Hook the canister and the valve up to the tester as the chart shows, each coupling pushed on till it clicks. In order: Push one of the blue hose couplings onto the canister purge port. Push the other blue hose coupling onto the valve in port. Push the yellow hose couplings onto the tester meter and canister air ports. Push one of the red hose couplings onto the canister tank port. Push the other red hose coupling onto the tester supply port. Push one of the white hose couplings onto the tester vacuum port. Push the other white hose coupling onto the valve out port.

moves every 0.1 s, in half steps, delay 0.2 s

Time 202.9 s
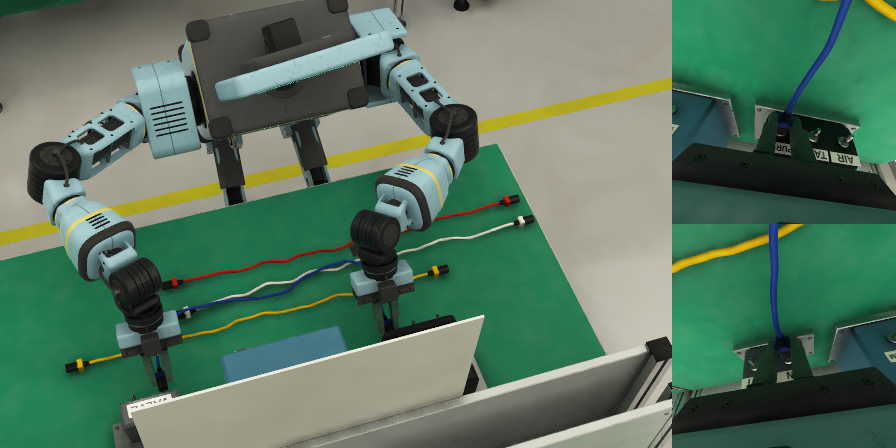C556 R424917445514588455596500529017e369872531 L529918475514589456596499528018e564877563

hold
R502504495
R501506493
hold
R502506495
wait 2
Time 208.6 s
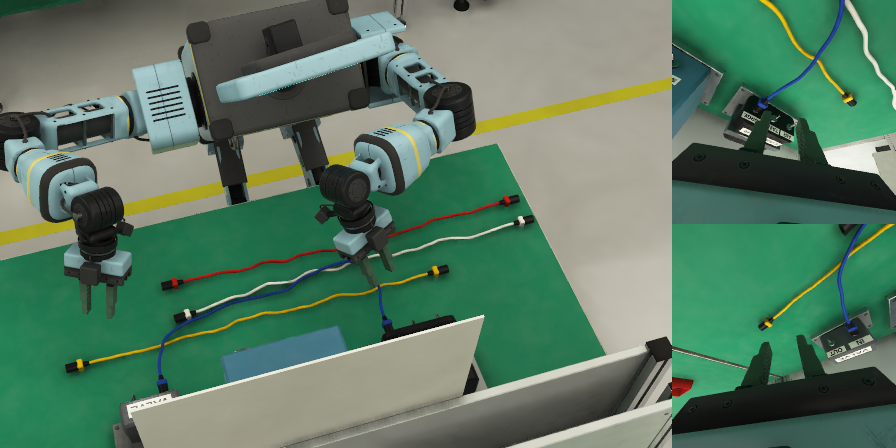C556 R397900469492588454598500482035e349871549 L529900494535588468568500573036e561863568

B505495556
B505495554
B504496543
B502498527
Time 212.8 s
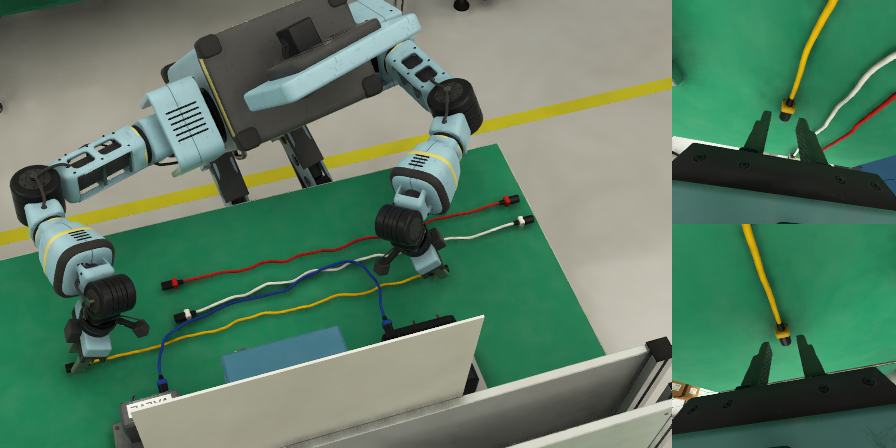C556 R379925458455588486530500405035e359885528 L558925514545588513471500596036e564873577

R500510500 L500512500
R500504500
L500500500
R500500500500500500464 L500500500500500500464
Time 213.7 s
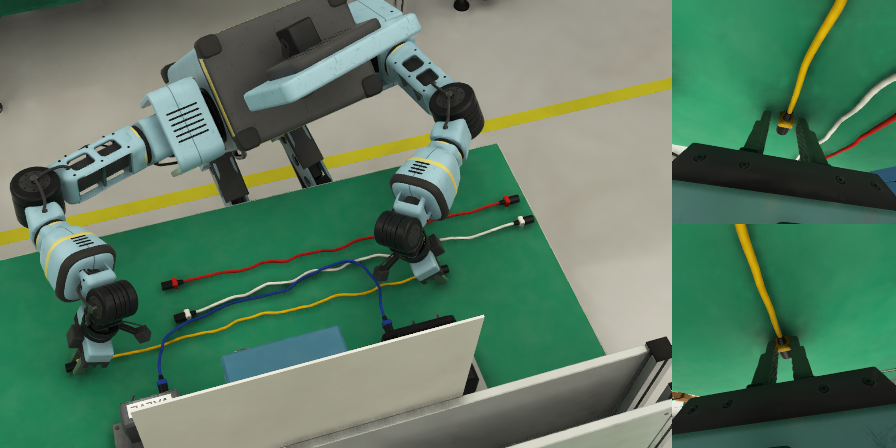C556 R379929458455588486530500405018e358887529 L558930514545588513471500596036e566876577

hold
hold
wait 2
R502470499500494500500 L499482498500508500500
R506438499500486500500 L499462498500516500500
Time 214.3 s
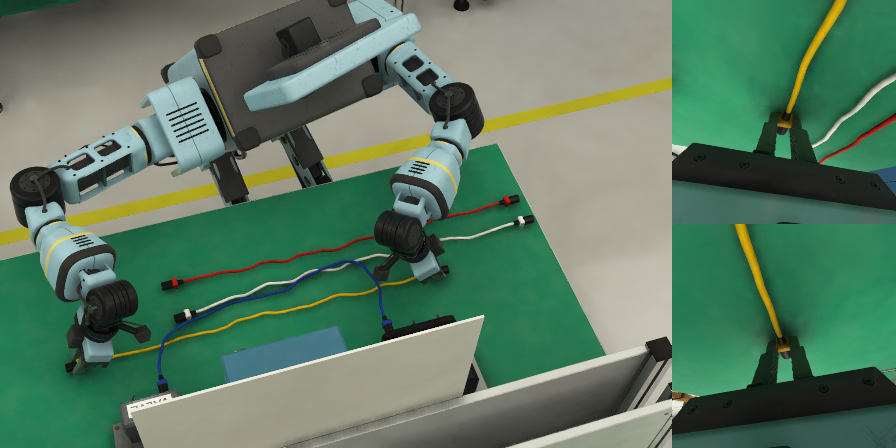C556 R379929458455588486530500405017e358887529 L558929514545588513471500596018e566876577

R514414502500478500500e503484501 L501452497500522500500
R524404505501472502500e506478499 L501452497500528500500
R537404505501470502500 L500452496500530500500
R552408509498468501500 L499450494500530500500
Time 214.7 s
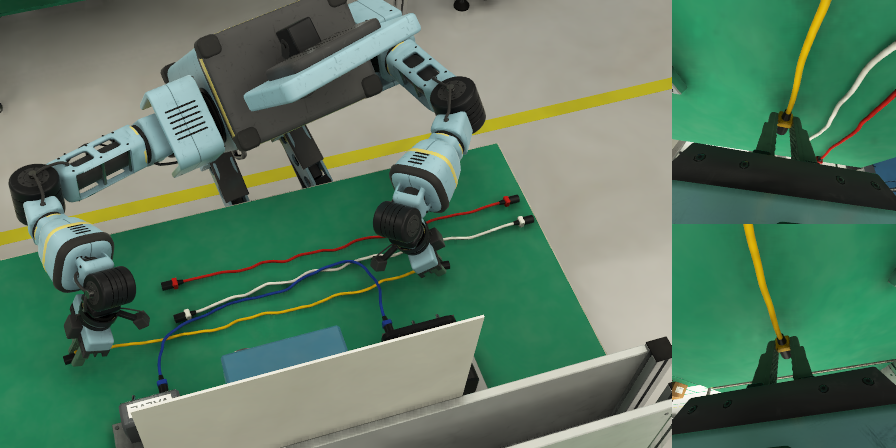C556 R381917458457588481539500408017e359885529 L558923514546588509481500598018e566872578

R566418514500468500500e520438504 L499450494500530500500
R577430516500470500500e526420510 L499450494500532500500
R587442518500470500500e533416514 L498450495500532500500
R593452521502468499500e536418517 L497452493500530500500
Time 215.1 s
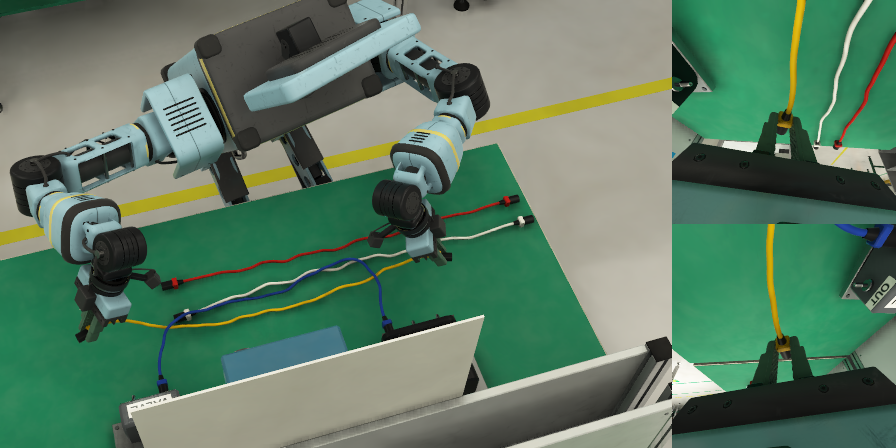C556 R392897460462588472560500420017e362875529 L557912513547588498505500600018e568866582

R596462522502468499500e540428515 L496452491500530500500
R600472523500470500500 L494452492500530500500
R602482522499470498500 L491454489500532500500
R605486523501468497500 L488456483500532500500
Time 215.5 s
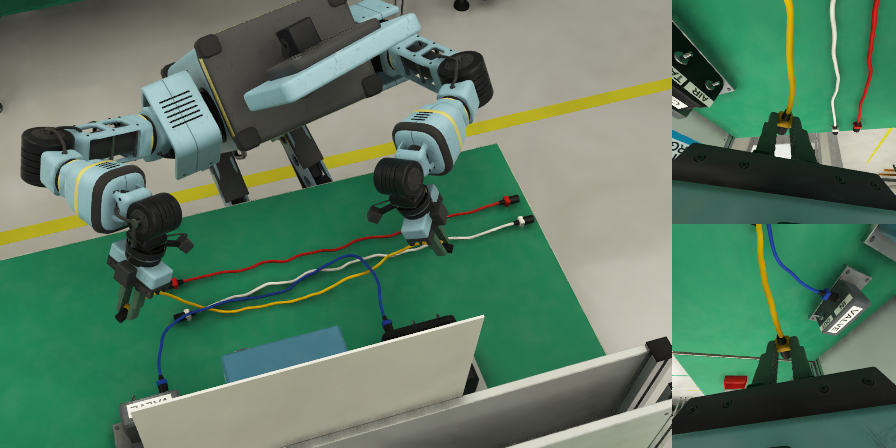C556 R412885465470588463578500437017e370857532 L557901511545588486529500596018e569861586

R605494523502468499500 L481468478500530500500
R605500523500470500500 L476484471500530500500
R605508523499470498500e548486480 L475510470500532500500
R607514522499468498500e548492476 L478530471500532500500
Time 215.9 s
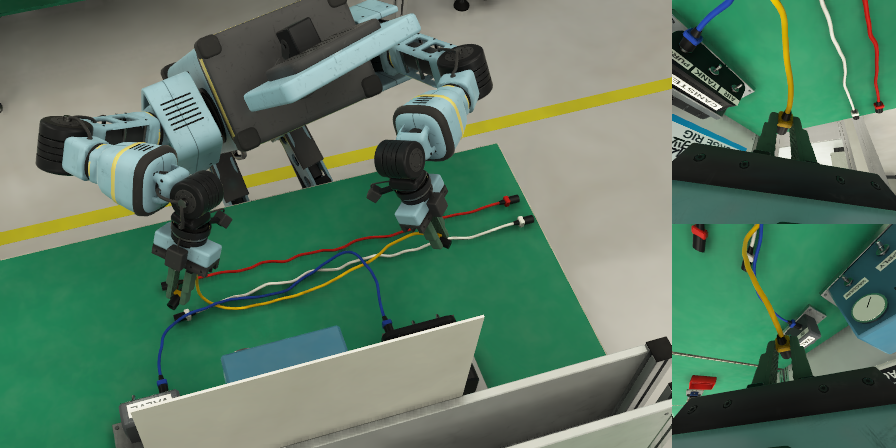C556 R436882470479588458590500457017e381848531 L554892508540588476551500586018e568858587

R606522520500468500500e553490481 L482540475500530500500
R603528519500468500500 L486544480501530502500
R600538516502468499500 L489546481499532503500
R594548514501468497500e550520464 L492546482498532501500
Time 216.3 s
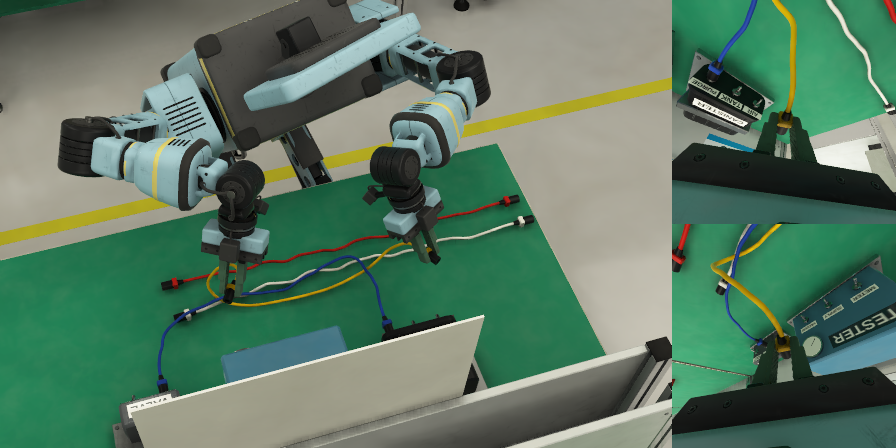C556 R459885475490588454598500480017e392845527 L549897501534588467570500572018e568861585

R586560511499470498500e542536457 L493548484500530500500
R577572505500470500500e538546454 L493548485500530500500
R565582499500468500500e529548458 L496548486500532500500
R549588496499470498500 L497546488500530500500
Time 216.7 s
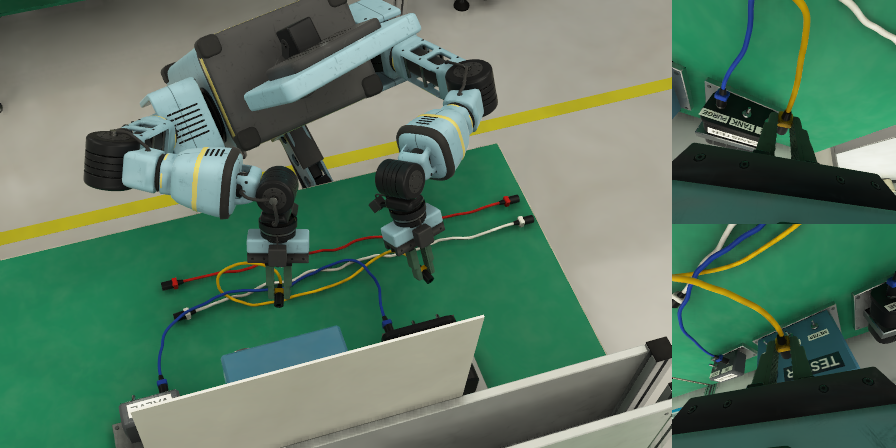C556 R481896478501588453600500503017e404848520 L547907497524588460585500553018e573868585

R528576494501476497500 L496538491500524500500
R513556494502482499500 L498526495500516500500
R505530496500490500500 L501512497500508500500
L500504500
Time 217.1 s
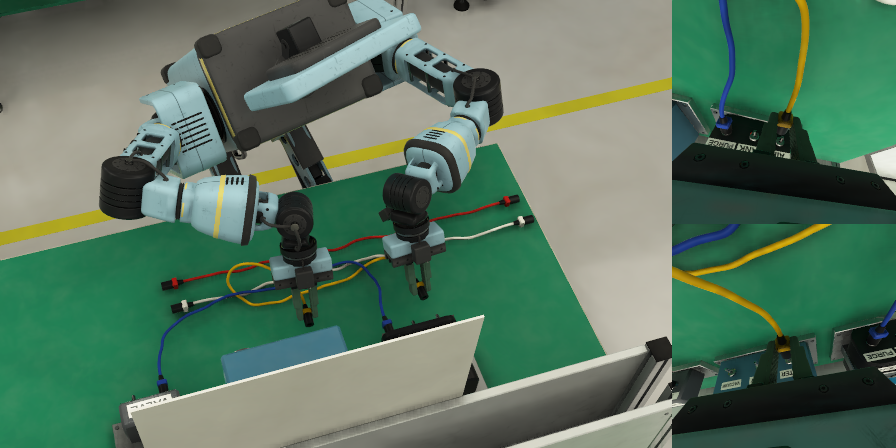C556 R492914477512588454597500525017e409857512 L546917495515588456594500533018e577874585

L500500500
hold
hold
hold
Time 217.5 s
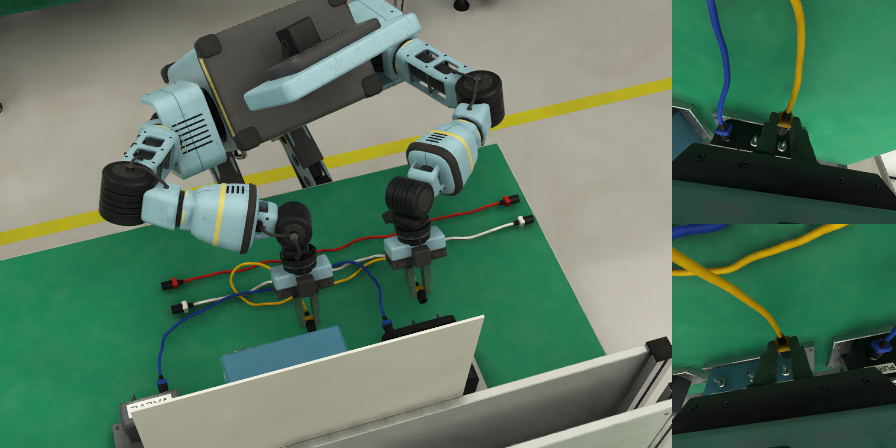C556 R492918477514588455596500529017e409859511 L546918495514588455596500530018e578875585

hold
R496498486 L509498491500502500500
R493496475 L520498482
R493496470 L523498479
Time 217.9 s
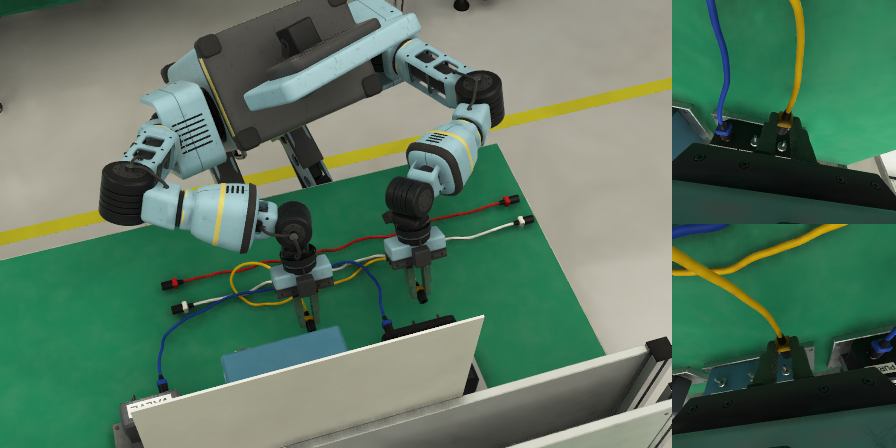C556 R492918477514588455596500529017e408859511 L546918494514588455596500529018e578875585

R496496471 L521498478
R499498474 L515500480
R504500479 L510502482
R506500484 L506500484
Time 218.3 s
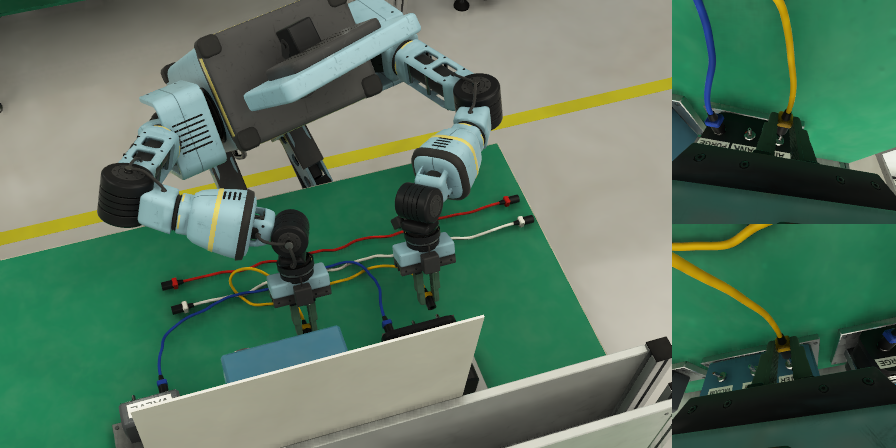C556 R491917471514588455596500529017e408860511 L550918490513588455596500529018e577876584

R506500489 L504500485
R503500492 L505500482
R503500492 L506500480
R501500493 L509502476499500498500
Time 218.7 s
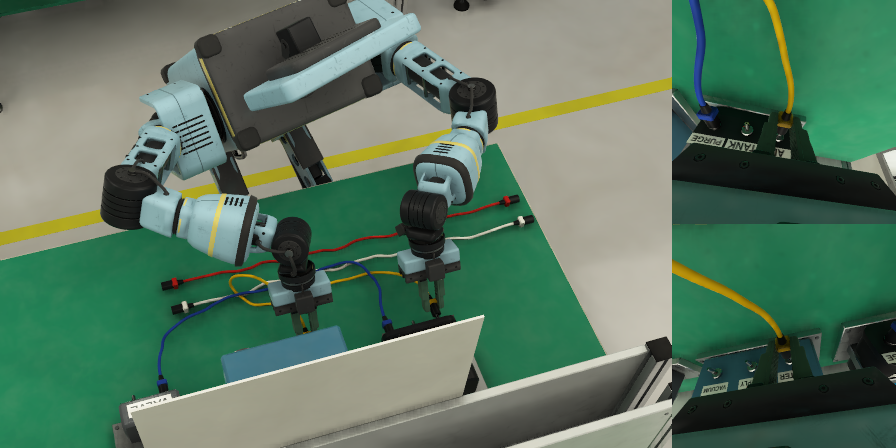C556 R492917467514588455596500529017e409861510 L552918486513588455596500529018e574877582

L510504474
L512504473497500499500
L515504469
R499500498500502500500 L513504475495500498500
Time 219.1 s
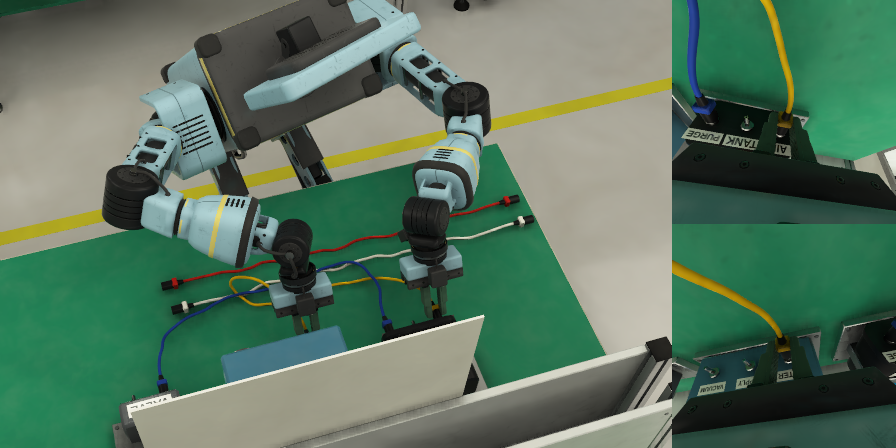C556 R492917466514588455596500530017e410861510 L553918483514589456596500529018e571878579

hold
hold
hold
R502502486 L511504480
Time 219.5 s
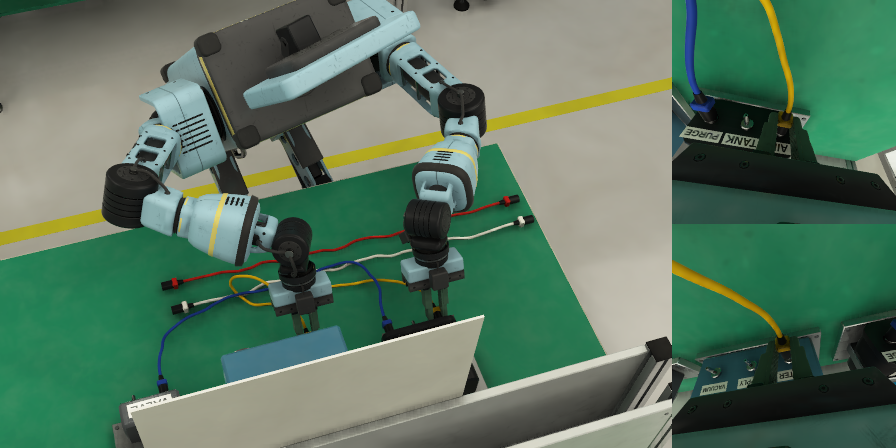C556 R492917467514588455596500529017e410861510 L553917482513589456596500528018e569879578

R505502478 L508504483
R507502468497500499500 L507502486
R506500464495502498500 L504502489
R504500465
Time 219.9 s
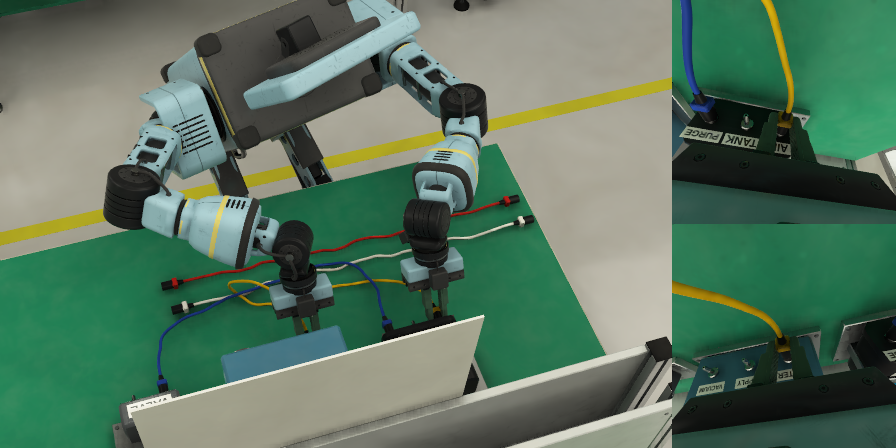C556 R493917465514589456596500529017e411861510 L553918482513589456596500528018e570879578

R504500461493502499500 L504502489497498499500
R502500466
hold
hold
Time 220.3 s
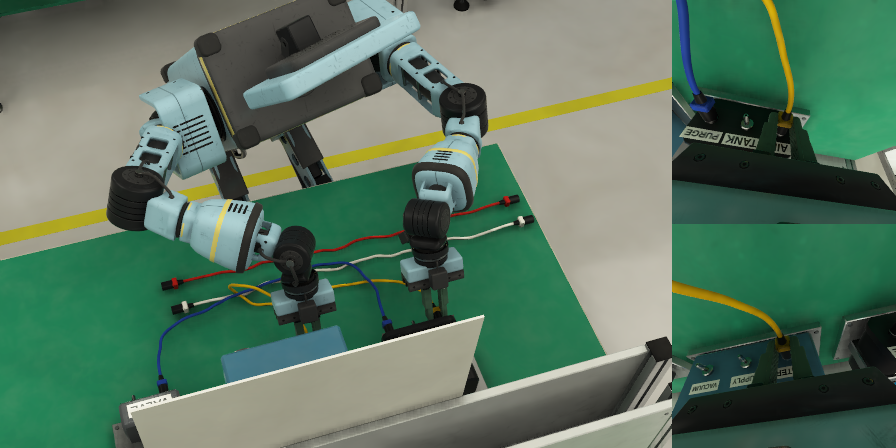C556 R493917463514589456595500530017e412862509 L553918482514588455596499528018e570879578

R500500485495502498500 L501502497498500501500
R497498499e491502500 L499500503
R496498502497502499500 L499500503500500500500
L499500503
R498498501
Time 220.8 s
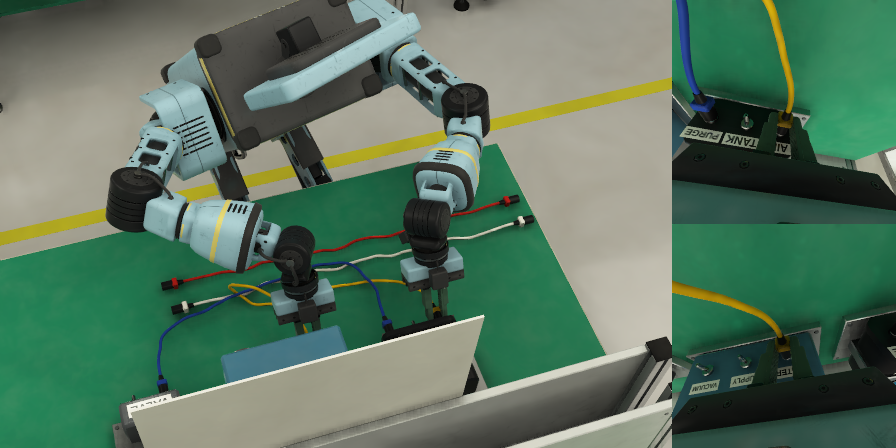C556 R493917463514588455596500530017e411862509 L553918482513588455596500528018e571878579

hold
R500500500500500500500
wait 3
R499500503500500500518 L499500503500500500518
hold
hold
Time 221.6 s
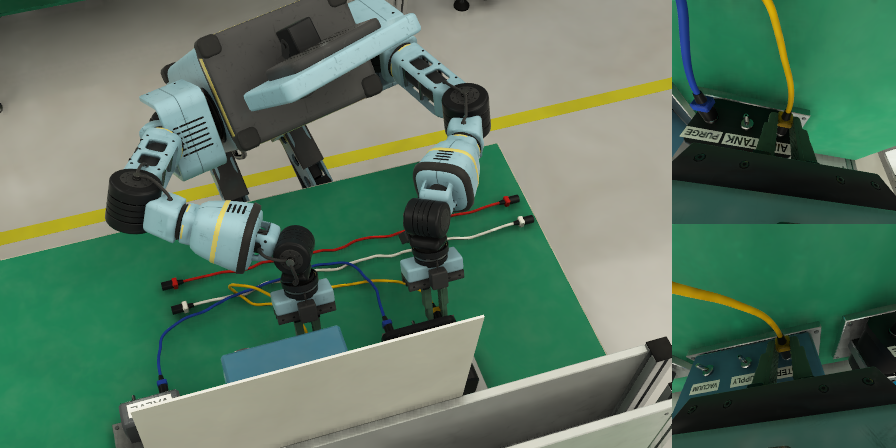C556 R493917463514588455596499530017e411862509 L553918482513588455596500528018e571878579

hold
R500498500 L501498502
R493480508500502500500 L499480512
R485456520498504501500 L498456525500498500500
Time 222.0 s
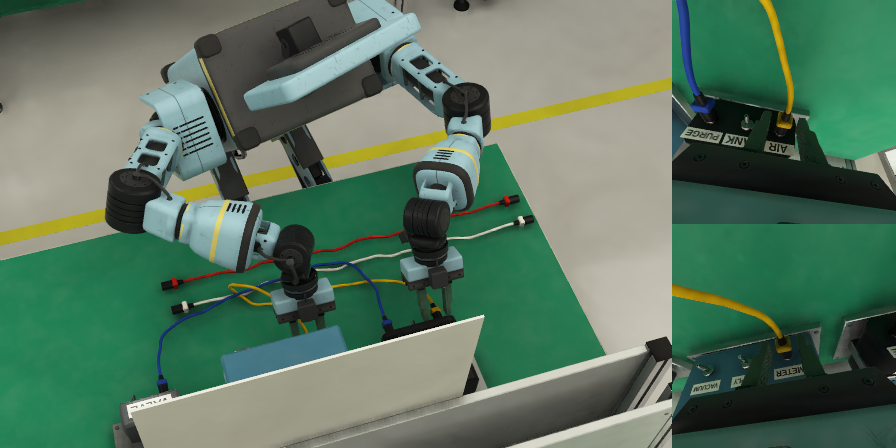C556 R493917463514588455596499530035e411862509 L553918482513588455596500528036e571878579

R472444530498514501500 L504440542500486500500
R463446534500526500500 L511438552500472500500
R457454537500534500500 L516444561500466500500
R452462539501536502500 L519450566500464500500
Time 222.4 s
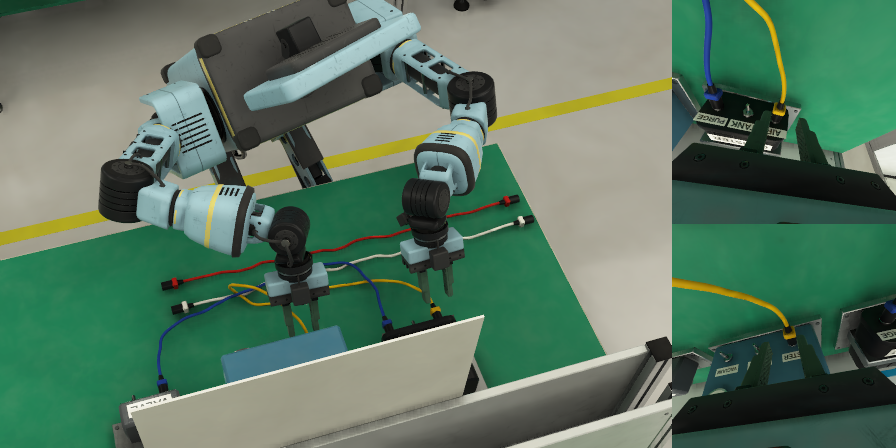C556 R489908468511588454598500522035e408858512 L554908489517588456593500535036e574873582

R447466539501536502500 L522454569500464500500
R443470539500536500500 L525460570500466500500
R440476538500536500500e468488517 L529466573502466499500
R439480539502536499500 L531468574503464501500
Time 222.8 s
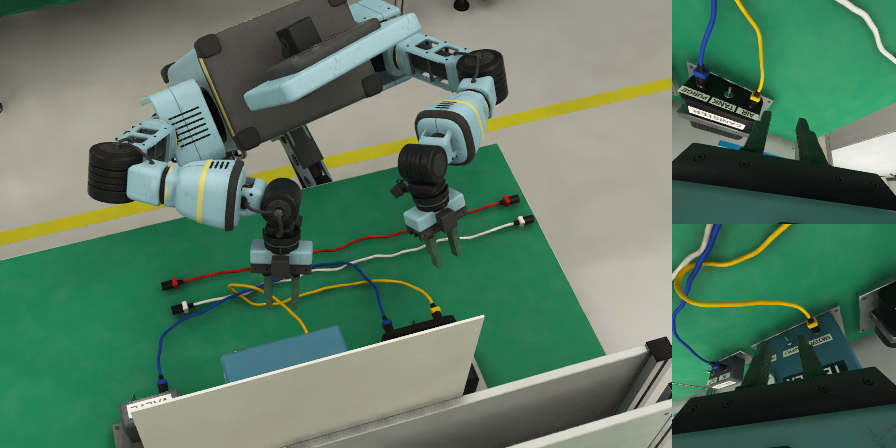C556 R478899477498588453600500495035e404851517 L558897504528588462580500559036e578865590

R439486539500534500500 L534474575501464502500
R437488540501534502500 L536480576500466500500
R436492538501536502500 L541484576500466500500e523482547
R433496537500536500500 L542490573500464500500e521482547
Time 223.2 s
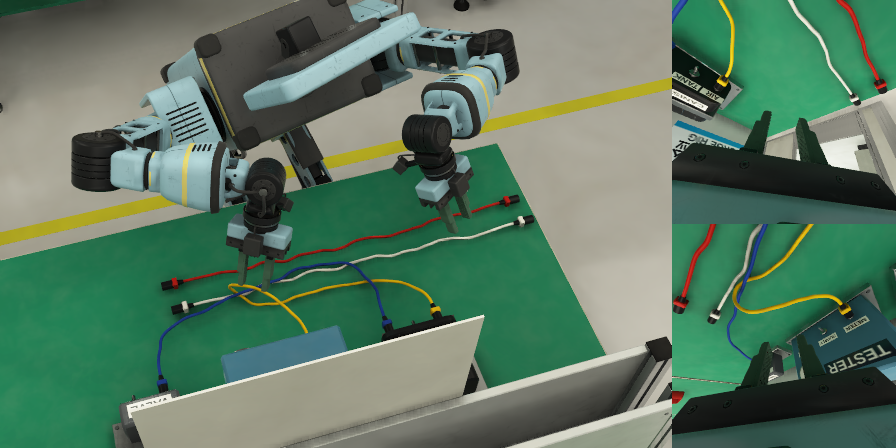C556 R464895485486588455595499468035e396849521 L565891520537588471562500579036e584859599

R432502535500536500500 L546498572502464499500
R432506535500536500500 L547504571502464499500
R433512532503534501500e462494528 L551514569500464500500
R434516530503534501500e465484538 L553522564500466500500
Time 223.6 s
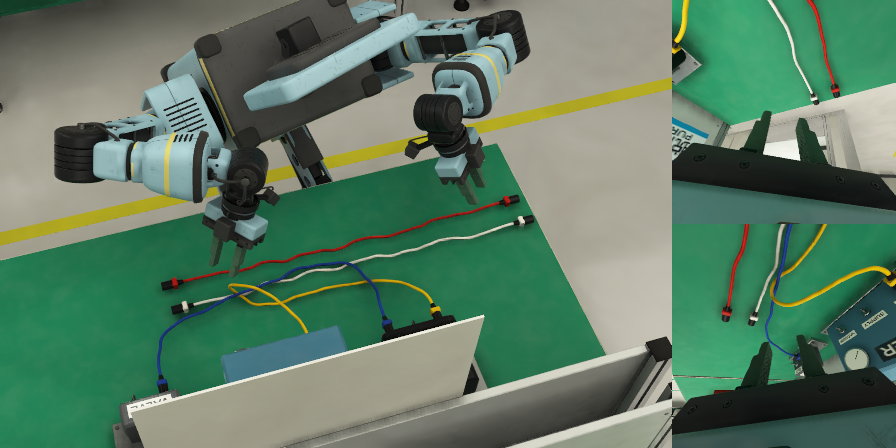C556 R447895495473588461581499441035e386849527 L577890539544588484535500594036e591857613

R436522529500536500500e465492534 L553530559500466500500
R438530528500536500500e468496530 L554538552500464500500
R440536523501534502500e473492532 L552548542502464499500
R444542521501534502500e477498526 L550556537503466501500
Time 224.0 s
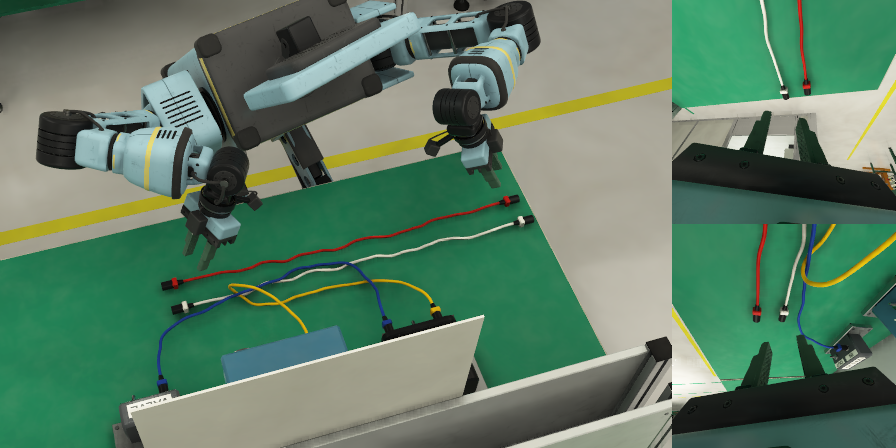C556 R435899500465588469564499423035e379847532 L587895551547588494512501599036e596859620

R453552517500536500500e481508511 L544566529501466502500
R462558513500536500500e492500506 L536570521500466500500
R475552507500528500500e503494503 L523562512499470498500
R487538506500520500500 L511548506500478500500
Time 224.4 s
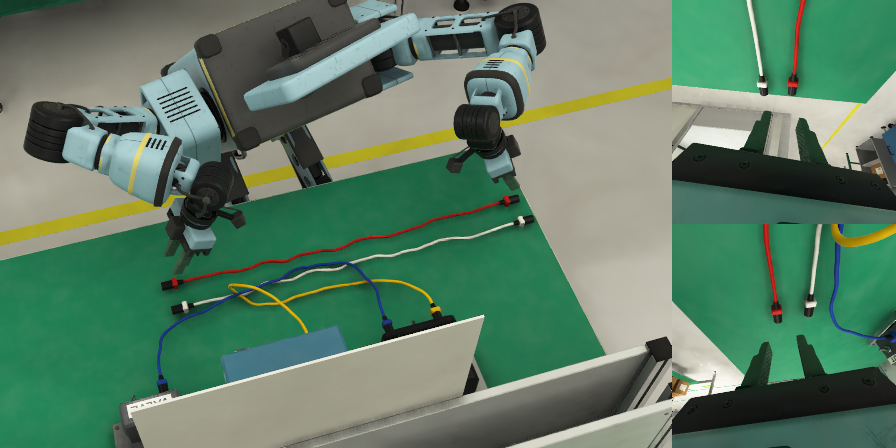C556 R423909505457588480541499409035e374848537 L597908558546589507485500599036e601866625

R495522502500512500500 L503528503500488500500
R500508500
hold
hold
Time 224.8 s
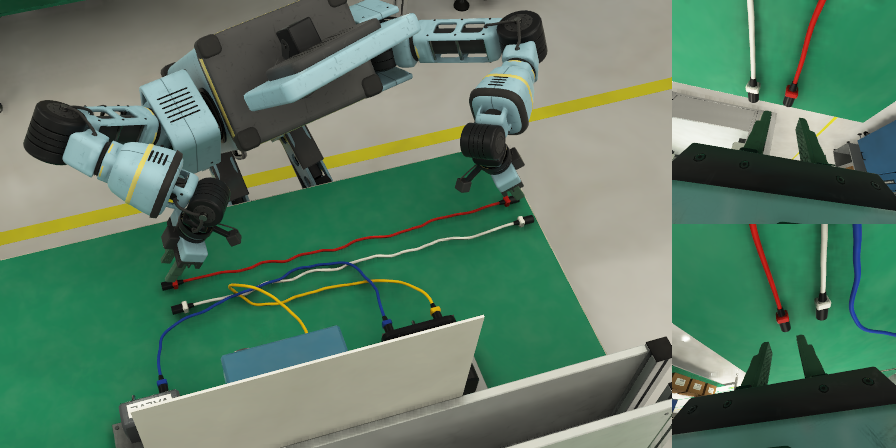C556 R420917505455588486528499404035e374847537 L600917559545588514471500596036e603870624

hold
hold
hold
R499500498 L501498497
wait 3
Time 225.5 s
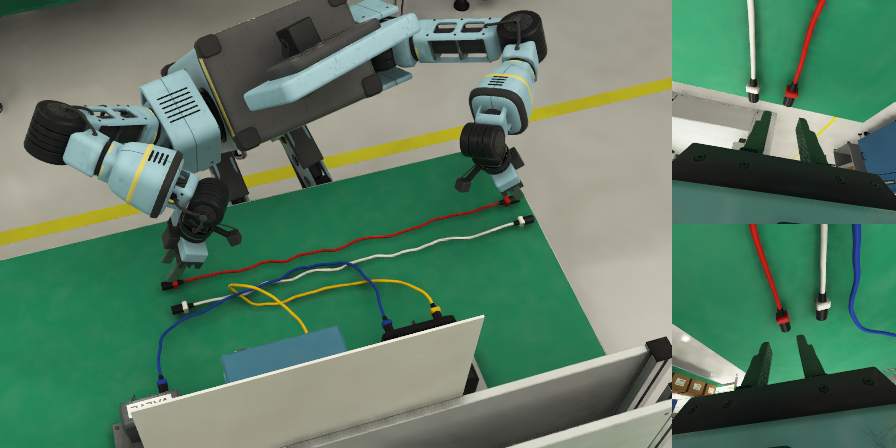C556 R420917505455588486529499404035e374847537 L600917559545588513471500596036e603870624

R501518497502500499500 L496522502
R502538495 L495542502
R502546495502498499500 L496550502
R501542497 L498546501
